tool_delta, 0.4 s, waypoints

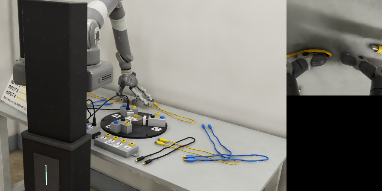R -40 628 1886, 16 98 8, 89 -11 -43, 25, tips 0 -26 157, 30 124 157, 0 22 160, -30 124 158. Base. Camera 636, 2 30 96, 100 -6 0

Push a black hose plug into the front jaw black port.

R496493454500500502499t500502502i500500500m500500500r500501499 B500500500
